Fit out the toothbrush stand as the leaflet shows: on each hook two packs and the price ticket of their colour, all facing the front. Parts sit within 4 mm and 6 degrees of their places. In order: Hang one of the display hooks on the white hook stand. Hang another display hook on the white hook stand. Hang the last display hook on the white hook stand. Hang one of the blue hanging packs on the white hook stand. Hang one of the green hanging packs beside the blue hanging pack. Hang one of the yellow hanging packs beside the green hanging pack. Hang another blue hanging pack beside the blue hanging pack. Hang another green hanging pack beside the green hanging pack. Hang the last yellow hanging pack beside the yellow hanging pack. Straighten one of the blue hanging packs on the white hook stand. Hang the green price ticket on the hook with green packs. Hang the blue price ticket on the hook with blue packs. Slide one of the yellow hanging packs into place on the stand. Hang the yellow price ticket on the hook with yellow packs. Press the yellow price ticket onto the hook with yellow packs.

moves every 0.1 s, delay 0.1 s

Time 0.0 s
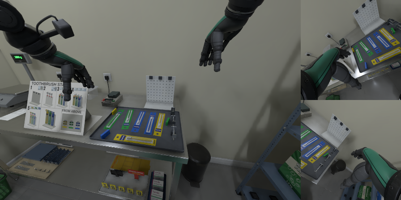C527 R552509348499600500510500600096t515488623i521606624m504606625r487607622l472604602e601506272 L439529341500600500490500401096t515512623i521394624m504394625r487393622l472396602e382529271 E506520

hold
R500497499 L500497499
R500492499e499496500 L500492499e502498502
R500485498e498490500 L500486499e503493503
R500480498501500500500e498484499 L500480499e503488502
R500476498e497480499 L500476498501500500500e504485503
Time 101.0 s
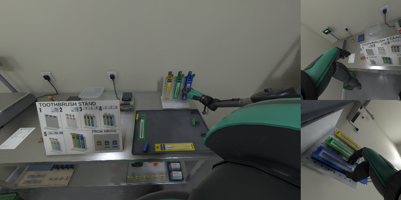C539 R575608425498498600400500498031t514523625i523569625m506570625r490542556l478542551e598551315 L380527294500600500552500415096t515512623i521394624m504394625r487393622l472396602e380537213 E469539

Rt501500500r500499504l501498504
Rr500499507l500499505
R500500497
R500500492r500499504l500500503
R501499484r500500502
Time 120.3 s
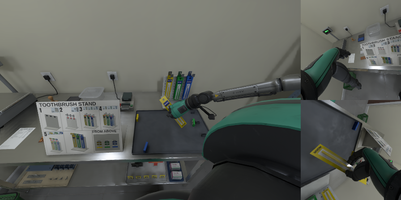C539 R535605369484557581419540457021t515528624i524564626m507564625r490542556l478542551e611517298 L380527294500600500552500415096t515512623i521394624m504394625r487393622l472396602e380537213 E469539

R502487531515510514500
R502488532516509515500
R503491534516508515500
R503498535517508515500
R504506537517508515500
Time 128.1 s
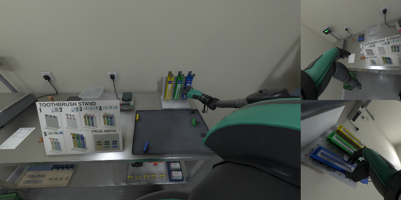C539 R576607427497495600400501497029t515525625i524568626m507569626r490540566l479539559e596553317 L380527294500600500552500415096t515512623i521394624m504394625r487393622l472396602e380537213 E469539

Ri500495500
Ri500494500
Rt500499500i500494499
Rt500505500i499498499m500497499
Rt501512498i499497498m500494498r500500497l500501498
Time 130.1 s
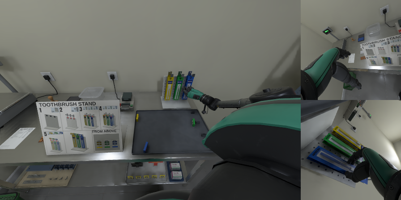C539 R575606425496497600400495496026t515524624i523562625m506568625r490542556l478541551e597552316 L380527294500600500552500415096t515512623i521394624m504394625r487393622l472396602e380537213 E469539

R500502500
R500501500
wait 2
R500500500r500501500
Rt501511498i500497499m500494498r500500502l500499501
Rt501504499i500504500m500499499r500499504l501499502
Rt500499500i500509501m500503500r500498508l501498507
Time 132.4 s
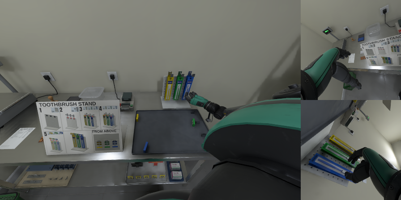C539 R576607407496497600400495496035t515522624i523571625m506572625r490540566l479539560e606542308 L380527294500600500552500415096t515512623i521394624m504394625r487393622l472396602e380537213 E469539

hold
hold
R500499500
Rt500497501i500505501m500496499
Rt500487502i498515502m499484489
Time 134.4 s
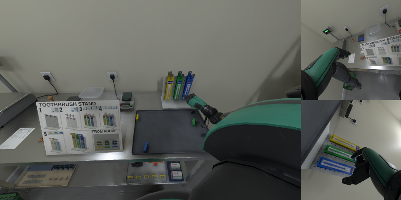C539 R575610400524516596406478527045t515506625i515588626m506543573r490540565l479539559e609537305 L380527294500600500552500415096t515512623i521394624m504394625r487393622l472396602e380537213 E469539

R496504487489519512500t500499500m500500501r500500501l500500501
R497504488489520512500
R498505488489520512500
R497505488489520512500
R498505488489520512500
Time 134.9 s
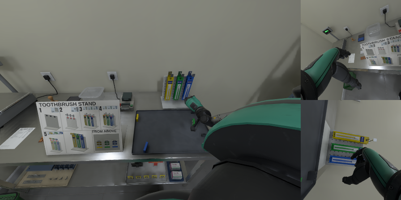C539 R575614393549542576429469563046t515505625i515589626m506543574r490540566l479539559e609535304 L380527294500600500552500415096t515512623i521394624m504394625r487393622l472396602e380537213 E469539

R498505488489520513500
R498505488489520513500
R498504489488520512500
R499505489488520512500
R499505488488520512500
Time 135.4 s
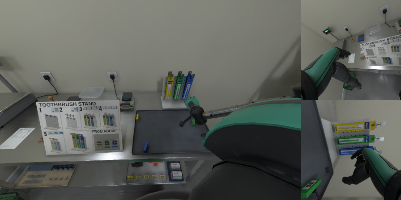C539 R574618385558568545464472589046t515505625i515589626m506543574r490540566l479539559e609535305 L380527294500600500552500415096t515512623i521394624m504394625r487393622l472396602e380537213 E469539

R499505488489520512500
R500505489489520512500
R501506489488520512500
R501506489488519512500
R501507489489519511500
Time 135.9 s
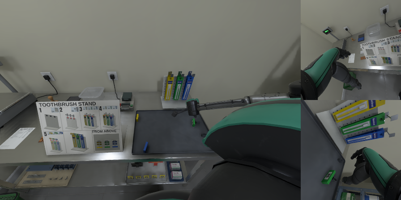C539 R574622378550586509503488599046t515505625i515589626m506543574r490540566l479539559e607536307 L380527294500600500552500415096t515512623i521394624m504394625r487393622l472396602e380537213 E469539

R502511491492516509500
R503516493494511507500
R504517496496506504500
R504514498
R502508500
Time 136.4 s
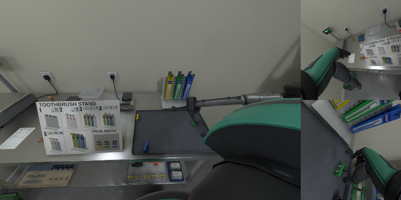C539 R575630374541591491522499598046t515505625i515589626m506543574r490540566l479539559e606538309 L380527294500600500552500415096t515512623i521394624m504394625r487393622l472396602e380537213 E469539

hold
hold
hold
R501505499
R503511498
R505519497
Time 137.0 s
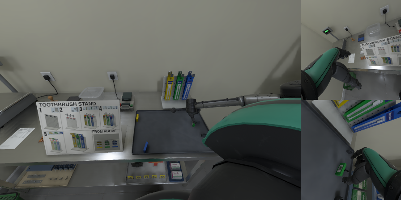C539 R576632374541591492521499598046t515505625i515589626m506543574r490540566l479539559e606540309 L380527294500600500552500415096t515512623i521394624m504394625r487393622l472396602e380537213 E469539

R505523497
R504520498
R503513499
R502506500
hold
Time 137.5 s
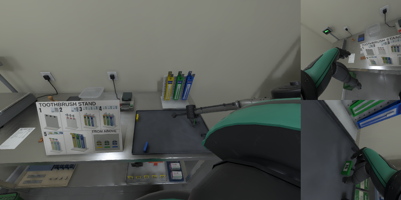C539 R578641373541591492522499598046t515505625i515589626m506543574r490540566l479539559e604543311 L380527294500600500552500415096t515512623i521394624m504394625r487393622l472396602e380537213 E469539

hold
hold
Rt500502500i500496500
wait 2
Rt500502500i500496500
Ri500496500
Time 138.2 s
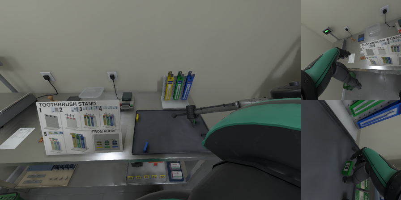C539 R578641373541591492521499598042t515507625i515584626m506543574r490540566l479539559e604543311 L380527294500600500552500415096t515512623i521394624m504394625r487393622l472396602e380537213 E469539

Rt500502500i500496500
Rt500502500i500496500
Ri500495500
Rt500502500i500495500
Rt500503500i500495500
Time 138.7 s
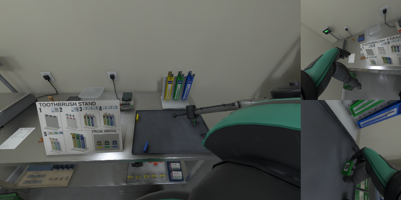C539 R578641373541591492521499598036t515509625i515577626m506543574r490540566l479539559e604543311 L380527294500600500552500415096t515512623i521394624m504394625r487393622l472396602e380537213 E469539

Ri500494500
Rt500503500i500494500
Ri500496499
Rt500509499i500491498m500500498r500500498l500500498
Rt501516498i502485496m500500497r500500497l501500497
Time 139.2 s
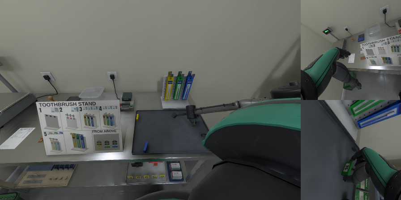C539 R578641373541591492521499598033t515510625i515574625m506543574r490540566l478539559e604543311 L380527294500600500552500415096t515512623i521394624m504394625r487393622l472396602e380537213 E469539

Rt501518498i502484497m500500497
R500498499t501519497i502482496m500500497r500500497l501501497
R500495499m500500497r500500497
R500489500m500500497l500500498
R500480501m500500497r500500497l500500498
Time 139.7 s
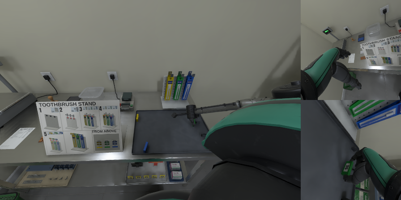C539 R577638373541591492521499598031t515512624i515573625m506543569r490540561l479540555e605542310 L380527294500600500552500415096t515512623i521394624m504394625r487393622l472396602e380537213 E469539

R500471503502497501500
R500464506506494503500m500500497r500501497l500501498
R501460511509490504500
R502458516512485505500m500500497r500501498l500501498
R503459519514482505500
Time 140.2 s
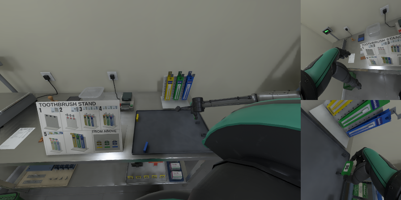C539 R578620378536593509507488599031t515512624i515573625m506544565r490541558l478541552e611530302 L380527294500600500552500415096t515512623i521394624m504394625r487393622l472396602e380537213 E469539

R506462519513480503500
R508464518512478501500t500518498m500501499r499501499l500501499
R508465518510477499500e507482475
R508466518508476498500
R508466518507476497500r500502499
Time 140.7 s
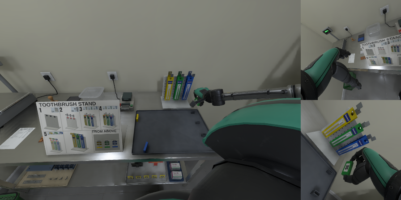C539 R580600389525588540469469590032t515512624i515573625m506544563r490542556l478542551e615519289 L380527294500600500552500415096t515512623i521394624m504394625r487393622l472396602e380537213 E469539

R507467517506475495500
R503468517505475494500
R500469517503476493500
R497470517501476493500
R493470517499476492500
